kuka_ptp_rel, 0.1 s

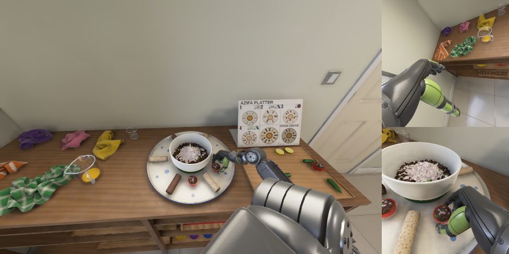R joints -33 30 40 116 65 -60 11, 318 -427 35, 18 44 -88, 93 -38 0, 31, tips 14 13 124, 15 75 126, 7 44 68, -10 41 60, -22 40 55. L joints 49 112 -5 108 113 -90 15, 290 440 468, 0 0 -100, -100 0 0, 96, tips 15 12 123, 21 -106 124, 4 -106 125, -13 -107 122, -28 -104 102. Torso joints 461. Base. Head -40 37. Camera 86 -55 614, 61 -51 -60, -64 -77 0

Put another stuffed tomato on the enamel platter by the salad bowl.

R: GRIP(46.0)
R: SET_thumb({thumb_x -0.1, thumb_y -8.8, thumb_z 0.0})
R: SET_index({index_x 0.0, index_y 12.0, index_z -0.1})
R: SET_middle({middle_x 0.0, middle_y 0.0, middle_z 1.6})
R: SET_ring({ring_x 0.1, ring_y -0.3, ring_z 1.3})
R: SET_little({little_x -0.2, little_y 0.0, little_z 2.1})
